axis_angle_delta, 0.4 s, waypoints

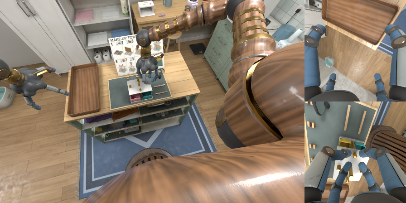R 582 -221 1044, -13 1 -99, -76 64 10, 37, tips 0 -28 179, 28 0 179, 0 28 178, -28 0 179. L 664 352 1161, 40 3 -91, -52 -82 -26, 195, tips 0 110 179, 110 0 179, 0 -110 179, -110 0 179. Camera 62 -25 1730, 44 -19 -88, -40 -91 -1

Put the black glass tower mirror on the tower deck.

right position: 8.8 -12.6 -2.3; rotation: -0.08 -0.71 -0.70 20.1; gripper: 3.8; thumb: 0.0 0.0 0.0; index: 0.1 0.0 0.0; middle: 0.0 0.1 0.0; ring: -0.1 0.0 0.0
left position: 0.0 -0.1 0.0
